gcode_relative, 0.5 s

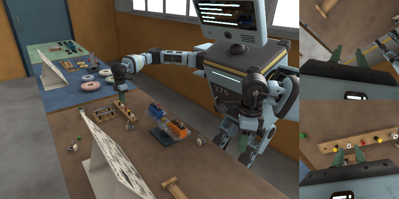R 528 -478 77, 0 1 -100, 1 100 1, 33. L 434 318 229, 1 0 -100, -77 -63 -1, 44. Base. Camera 977 637 701, -45 -76 -47, -85 52 -3

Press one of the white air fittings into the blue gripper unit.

T1 G91 G1 X0.4 Y-0.3 Z-9.6
